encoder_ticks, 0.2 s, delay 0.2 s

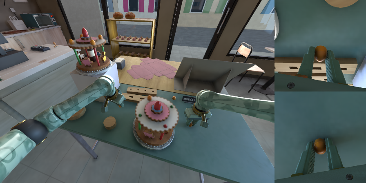R joints 88 57 -102 100 103 -82 70, 476 -313 15, 1 0 -100, 1 100 0, 21. L joints 64 26 -57 95 84 -105 57, 566 104 83, 29 -18 -94, 51 86 -1, 21. Torso joints 294. Base. Head 0 41. Camera 168 0 537, 75 0 -66, 0 -100 0
3048,2692,882,3187,3219,1110,2847,21,2772,2347,1396,3128,3003,851,2698,21,294,0,0,2048,2047,2517

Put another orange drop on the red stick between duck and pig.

3082,2705,887,3219,3252,1069,2873,19,2772,2347,1396,3129,3004,851,2698,19,294,0,0,2048,2047,2516
